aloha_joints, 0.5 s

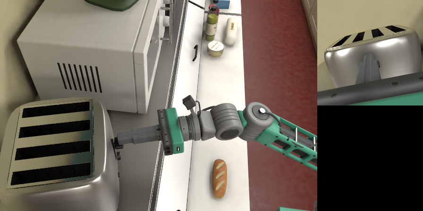R joints 8 -2 21 57 -26 17 6, 730 51 672, 96 29 -7, 29 -96 0, 0. Torso joints 584. Camera 576 501 1328, 9 -65 -75, -99 -14 0
[0.135, -0.042, 0.372, 0.990, -0.445, 0.301, 0.106, 0.00, 0.584]

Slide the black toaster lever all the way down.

[0.131, -0.130, 0.472, 1.142, -0.426, 0.169, 0.038, 0.00, 0.583]
